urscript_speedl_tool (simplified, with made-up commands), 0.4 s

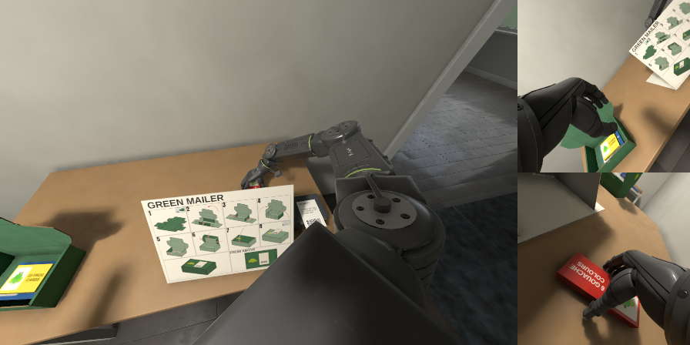R -19 651 468, 3 99 -13, -98 0 -20, 78, tips 13 -6 105, 17 84 105, 4 85 105, -10 86 103, -23 83 89. L -534 321 -64, 4 97 26, -14 26 -95, 36, tips 13 -15 104, 18 -63 105, 4 -63 105, -11 -64 102, -23 -66 92. Base. Head -41 49. Camera 664, 0 75 66, 100 0 0

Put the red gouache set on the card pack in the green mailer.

right: speedl(in_tool([0.000, 0.000, 0.000, 0.00, 0.00, 0.00]), a=5)
right: rq_move(82)
right: set_thumb([0.000, 0.030, 0.000])
right: set_index([0.000, -0.032, 0.001])
right: set_middle([0.000, -0.033, 0.002])
right: set_ring([0.000, -0.029, 0.000])
right: set_little([0.002, -0.037, 0.012])
left: speedl(in_tool([0.000, 0.000, 0.000, 0.00, 0.00, 0.00]), a=5)
left: rq_move(142)
left: set_thumb([0.000, 0.000, 0.000])
left: set_index([0.000, 0.000, 0.000])
left: set_middle([0.000, 0.000, 0.000])
left: set_ring([0.000, 0.000, 0.000])
left: set_little([0.000, 0.000, 0.000])
set_base([0.000, 0.000, 0.000])
set_head([0.00, 0.00])
